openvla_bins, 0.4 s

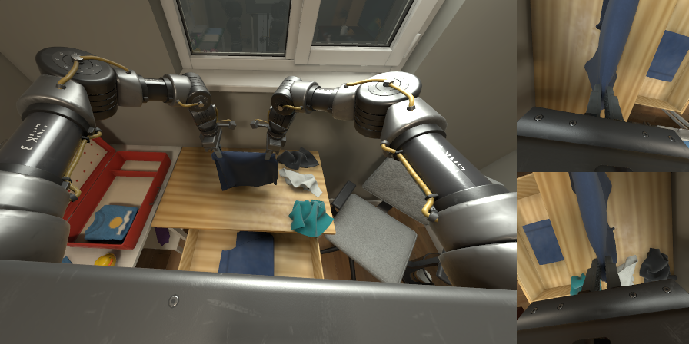R 39 -71 730, -20 56 80, 5 -81 58, 11. L -165 -78 737, 10 59 80, -4 81 -59, 9. Base. Head 3 54. Camera 997, 0 -58 -81

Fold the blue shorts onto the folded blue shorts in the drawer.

128 128 128 128 128 128 13 128 128 128 128 128 128 14 128 128 128 128 128
